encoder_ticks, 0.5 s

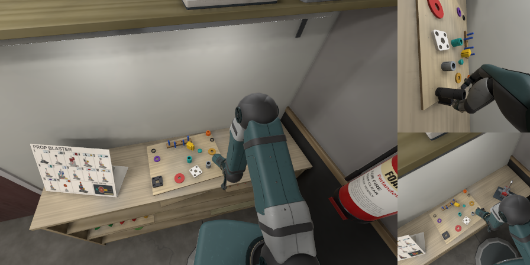R joints -20 56 129 -54 -49, 500 145 86, 48 -31 -82, 55 84 0, 20, tips 15 23 125, 15 71 126, 6 43 74. Torso joints 781. Base. Head 11 51. Camera 15 187 927, 61 12 -78, 19 -98 0
1819,2687,3514,1433,1496,20,15,23,125,15,71,126,6,43,74,781,0,0,2048,2171,2631

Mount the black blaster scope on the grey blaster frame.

1820,2678,3506,1467,1525,0,15,30,124,15,61,126,6,44,75,781,0,0,2048,2171,2631
